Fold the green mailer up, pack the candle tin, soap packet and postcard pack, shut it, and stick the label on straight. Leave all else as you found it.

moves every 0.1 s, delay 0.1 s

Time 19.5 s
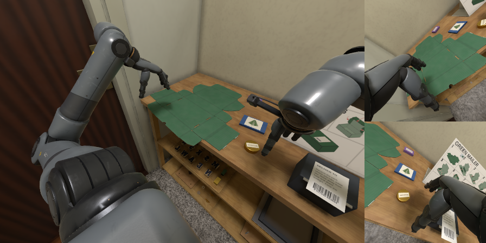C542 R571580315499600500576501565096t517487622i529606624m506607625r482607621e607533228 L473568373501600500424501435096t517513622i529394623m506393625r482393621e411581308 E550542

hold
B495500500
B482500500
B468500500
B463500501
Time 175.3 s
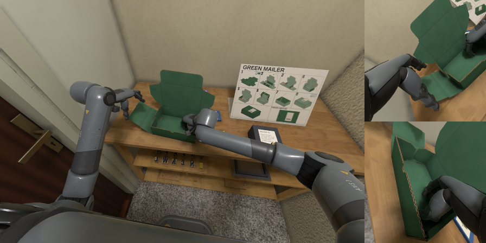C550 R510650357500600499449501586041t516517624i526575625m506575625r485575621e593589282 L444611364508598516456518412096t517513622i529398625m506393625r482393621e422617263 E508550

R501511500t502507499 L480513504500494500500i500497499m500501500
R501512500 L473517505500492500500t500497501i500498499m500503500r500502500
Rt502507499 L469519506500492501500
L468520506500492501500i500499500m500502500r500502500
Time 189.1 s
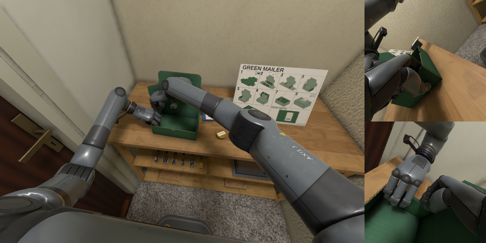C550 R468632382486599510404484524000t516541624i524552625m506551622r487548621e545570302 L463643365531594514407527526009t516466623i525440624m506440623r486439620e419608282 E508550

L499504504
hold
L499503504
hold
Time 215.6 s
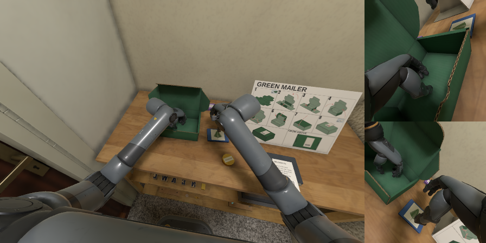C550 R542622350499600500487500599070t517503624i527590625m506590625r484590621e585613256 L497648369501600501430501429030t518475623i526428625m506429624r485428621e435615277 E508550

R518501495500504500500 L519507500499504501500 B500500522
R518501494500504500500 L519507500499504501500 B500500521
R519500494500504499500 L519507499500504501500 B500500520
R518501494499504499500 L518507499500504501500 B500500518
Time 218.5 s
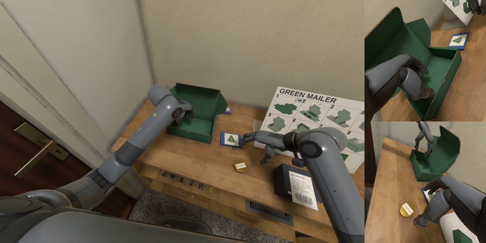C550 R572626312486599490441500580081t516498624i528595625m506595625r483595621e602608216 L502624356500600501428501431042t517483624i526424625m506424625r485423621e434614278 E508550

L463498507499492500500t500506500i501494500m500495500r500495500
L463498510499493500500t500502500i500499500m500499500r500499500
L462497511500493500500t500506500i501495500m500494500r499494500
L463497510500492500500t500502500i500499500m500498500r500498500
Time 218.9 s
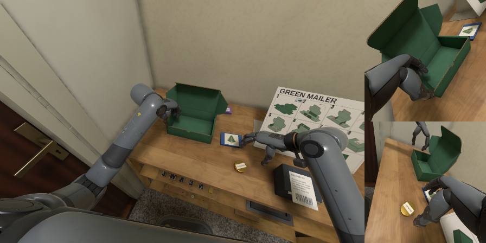C550 R572626312486599489440500580081t516498624i528595625m506595625r483595621e603607216 L486623359500600500436500423051t516487624i527420625m506420625r484420621e428614274 E508550

L462497510500492501500t500506500i501494500m500494500r499494499
L463497510500492501500t500502500i500498500m500498500r500498499
L465497509500493500500t500506500i501494500m500494500r499494500e493499495
L469497508500494500500t500503500i500497500m500497500r500498500
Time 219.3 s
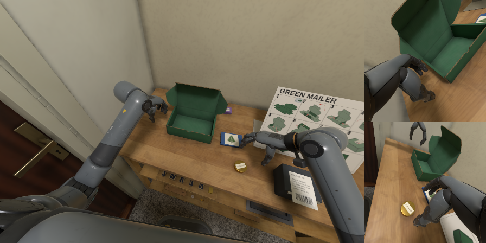C550 R572626312486599489440500580081t516498624i528595625m506595625r483595621e603607216 L470622363500600500446500416060t516492624i527415625m506415625r484415621e422613272 E508550

L477498505500495500500t500504500i500496500m500496500r500496500
L484499503500496501500
L492500502
hold
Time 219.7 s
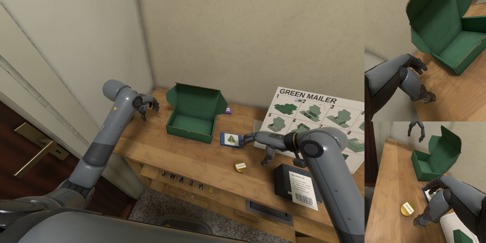C550 R572626312486599489440500580081t516498624i528595625m506595625r483595621e603607216 L461621365500600500452500412069t516496624i527411625m506410625r484410621e420613270 E508550

L500500500
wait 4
R500499499 L500499499
hold
hold
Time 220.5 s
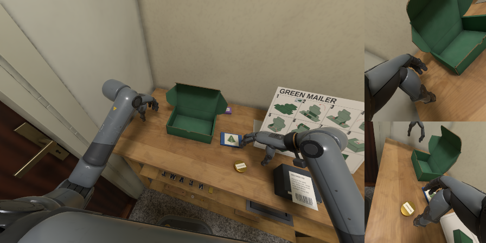C550 R572626312486599489440500580081t516498624i528595625m506595625r483595621e603607216 L460621365500600500452500412069t516496624i527411625m506410625r484410621e420613270 E508550

hold
R498506499i500499500
R497513499t500504500m500499500r500498500
R495523499500499500500t500502500m500498500r500499500e491506494
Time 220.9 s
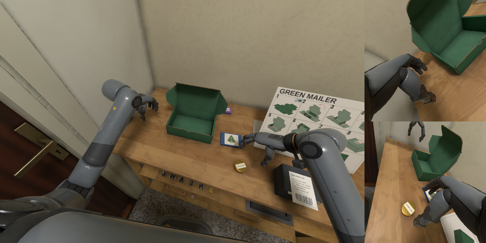C550 R572627312486599489440500580080t516498624i528595625m506595625r483595621e603608215 L460621365500600500452500412069t516496624i527411625m506410625r484410621e420613270 E508550

R492530499m500499500r500496500
R491534498t500505501i500496500m500497500
R492532497t500504500m500495500r500497500
R493527496m500496500r500498500
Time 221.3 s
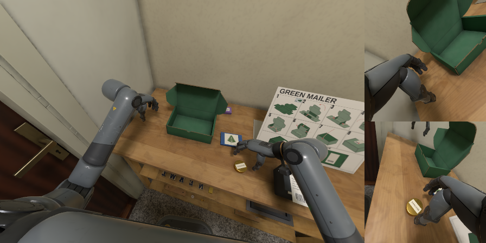C550 R568640311486598489440500580073t517503624i528592625m506593625r483591621e599610212 L460621365500600500452500412069t516496624i527411625m506410625r484410621e420613270 E508550

R495521496t500500499i500500499m500499500r500498500
R496513497t500505500i500496500m500498500
R497508499t500499500i500501500m500499500
R499504500t500499500i500499500
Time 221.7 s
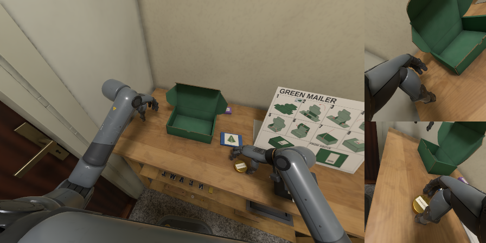C550 R566648310486598489440500580066t517506624i527589625m506589625r484589621e596611209 L460621365500600500452500412069t516496624i527411625m506410625r484410621e420613270 E508550

Rt500498500
hold
Rt500505500i500495500m500494500r500495500
Rt500510500i499490500m500489500r501490500
Rt500511500i499488500m500488500r501489500
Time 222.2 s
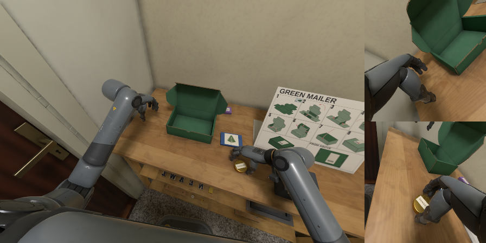C550 R566649310486598489440500580062t517507624i527586625m506585625r484586621e596611209 L460621365500600500452500412069t516496624i527411625m506410625r484410621e420613270 E508550

Rt500509500i500495500m500495500r500495500
Rt500499500i500499500m500500499r501494500
Rt501504500i500498500m500499500
Rt501509499i500495499m500497499
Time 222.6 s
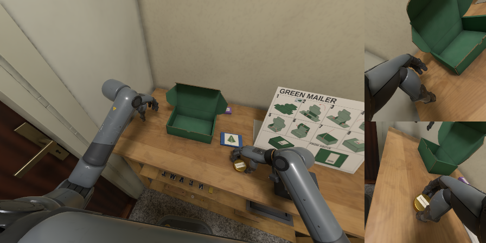C550 R566649310486598489440500580051t516512624i527580625m506579624r485576622e596611209 L460621365500600500452500412069t516496624i527411625m506410625r484410621e420613270 E508550

Rt501513498i499493499m500496499
R501495500
R504485502t501513498i499491499m500494499r500497499
R505478504 L500500500
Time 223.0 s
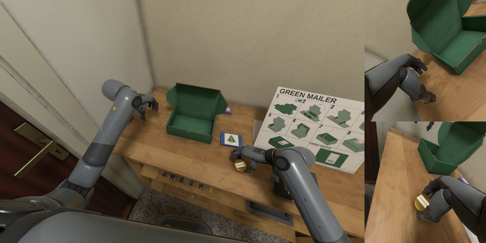C550 R566647310486598489440500580049t517514623i526579624m506579624r485574621e596611209 L460621365500600500452500412069t516496624i527411625m506410625r484410621e420613270 E508550

R505476504
R504481504
hold
R501498500
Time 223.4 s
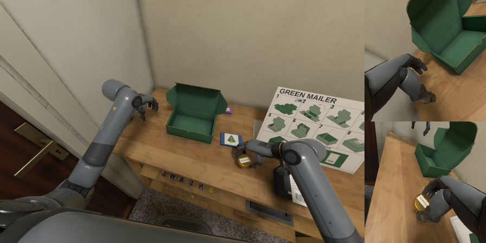C550 R568639311486599489440500580048t517514623i526579624m506578624r485571621e599610212 L460621365500600500452500412069t516496624i527411625m506410625r484410621e420613270 E508550

hold
hold
R501492501
R502483502500500501500
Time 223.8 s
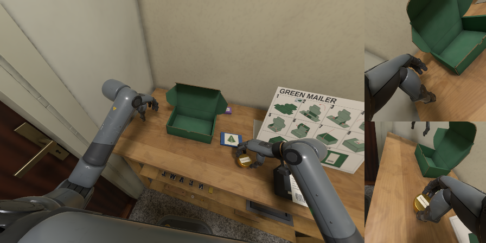C550 R569638311486598489440500580048t517514623i526579624m506578624r485571621e599609212 L460621365500600500452500412069t516496624i527411625m506410625r484410621e420613270 E508550

R500473504500501501500e503500510
R495468506500502500500
R483472510500504500500
R472481515500507500500
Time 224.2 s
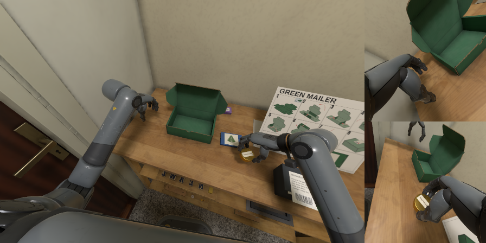C550 R567627314486598490441500581048t517514623i526579624m506578624r485571621e601609216 L460621365500600500452500412069t516496624i527411625m506410625r484410621e420613270 E508550

R464490522500509501500
R462496530500510501500
R464498538500510500500
R469499542501510500500e482507543
